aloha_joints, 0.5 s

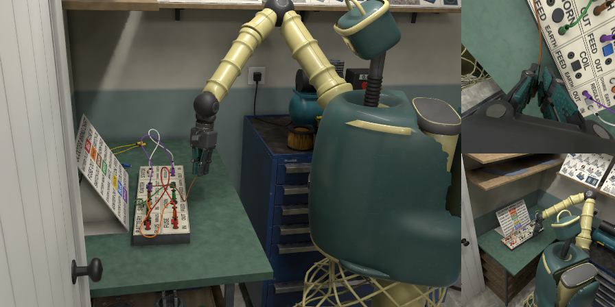R joints 143 29 37 127 -59 -45 1, 576 -87 122, 5 11 -99, 90 -43 0, 11. Torso joints 594. Base. Camera 211 1372 813, 16 -91 -38, -98 -19 4
[2.491, 0.498, 0.648, 2.217, -1.023, -0.782, 0.018, 0.10, 0.594, 0.000, 0.000, 0.000]

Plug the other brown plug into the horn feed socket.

[2.493, 0.443, 0.665, 2.215, -1.148, -0.405, 0.268, 0.06, 0.594, 0.000, 0.000, 0.000]
